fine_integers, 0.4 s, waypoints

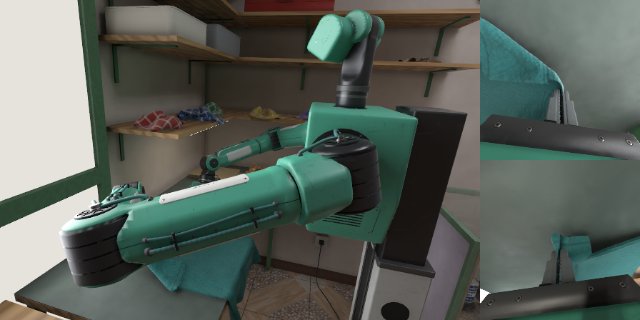R 543 -205 860, 0 42 -91, -100 1 0, 3. L 611 89 865, 0 -26 -97, 100 0 0, 3. Base. Camera 142 725 1387, 24 -93 -28, -96 -27 5
54318,-20515,85973,-19725,19939,4314,333,61137,8889,86529,20783,20876,-2781,291,0,0,0

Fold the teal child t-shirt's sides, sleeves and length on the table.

54273,-20567,85997,-19723,19938,4315,461,61163,8828,86531,20786,20868,-2760,556,5070,-55,14
